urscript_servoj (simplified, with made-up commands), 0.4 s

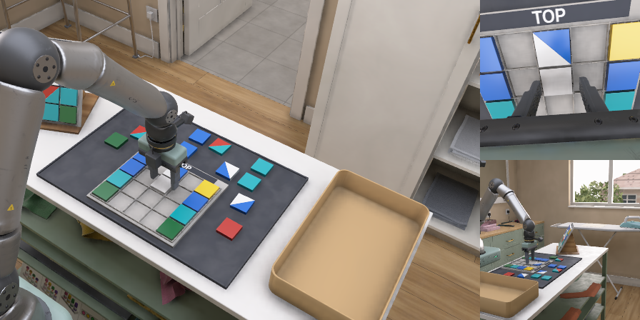R joints -11 29 -14 111 11 41 -9, 519 -3 904, 0 0 -100, -1 -100 0, 54. Torso joints 509. Base. Camera -135 -557 1818, 63 33 -70, 53 -85 7
servoj([-0.1970, 0.5075, -0.2512, 1.9352, 0.1851, 0.7159, -0.1531])
rq_move(129)
set_torso([0.509])
set_base([0.000, 0.000, 0.0000])

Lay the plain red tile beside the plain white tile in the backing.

servoj([-0.0645, 0.4793, -0.2645, 1.9273, 0.1782, 0.7528, -0.2904])
